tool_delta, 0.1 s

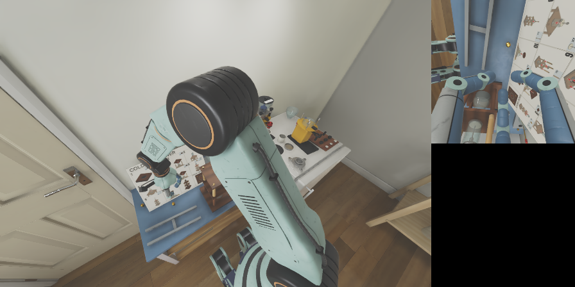R -201 623 304, 2 100 2, -16 -1 99, 28, tips 0 -22 146, 19 11 147, -19 11 146. Base. Camera 811, 0 73 69, 100 0 0

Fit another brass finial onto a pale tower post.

R522500547501501488500t500500500i500500500m501499500 B500500500
